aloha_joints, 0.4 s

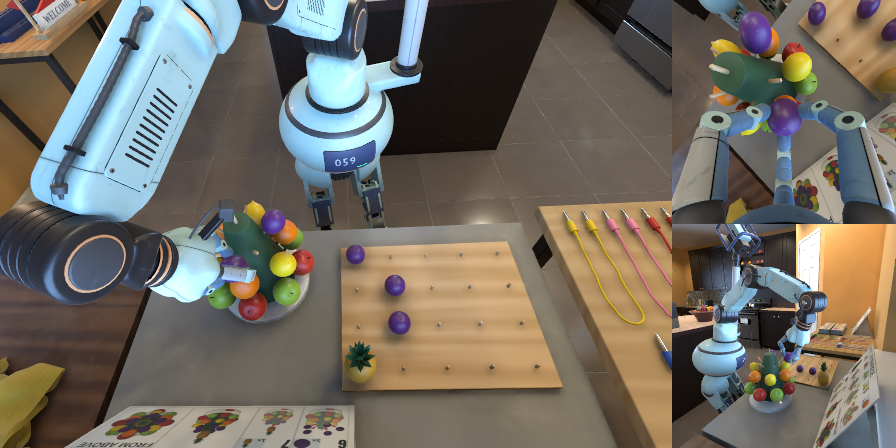R joints 35 47 60 5 93 -34, 428 -298 987, -37 27 -89, 93 1 -38, 35, tips 0 -25 146, 23 13 146, -22 12 146. Torso joints 278. Base. Camera 721 -166 1426, -60 10 -80, 25 97 -7
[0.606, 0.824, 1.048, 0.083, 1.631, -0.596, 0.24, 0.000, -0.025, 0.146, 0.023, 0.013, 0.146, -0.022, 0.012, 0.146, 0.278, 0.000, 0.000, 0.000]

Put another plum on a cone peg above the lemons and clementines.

[0.731, 0.871, 0.982, 0.142, 1.694, -0.781, 0.14, 0.000, -0.010, 0.139, 0.002, 0.002, 0.135, -0.003, 0.001, 0.136, 0.278, 0.000, 0.000, 0.000]
